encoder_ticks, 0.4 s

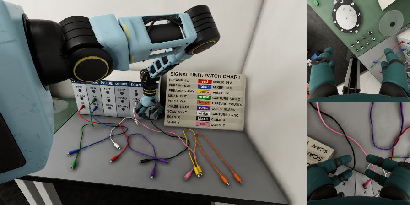R joints 29 102 -67 107 -91 51 101, 308 -508 80, 0 -1 -100, 5 100 -1, 26, tips 19 -21 109, 19 21 109, -19 21 109, -19 -22 109. L joints 125 16 -125 70 -50 83 -32, 547 106 361, 0 0 -100, 29 -96 0, 112, tips 19 66 131, 19 -66 131, -19 -66 131, -19 66 131. Torso joints 771. Base. Camera -256 -198 520, 76 -44 -48, -49 -87 3
2378,3203,1289,3262,1014,2632,3196,26,19,-21,109,19,21,109,-19,21,109,-19,-22,109,3471,2230,631,2839,1477,2994,1679,112,19,66,131,19,-66,131,-19,-66,131,-19,66,131,771,0,0,2048

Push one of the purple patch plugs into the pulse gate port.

2354,3274,1240,3358,992,2557,2685,26,19,-21,109,19,21,109,-19,22,110,-19,-22,110,3471,2231,631,2840,1477,2993,1679,112,19,66,131,19,-66,131,-19,-66,131,-19,66,131,771,0,0,2048
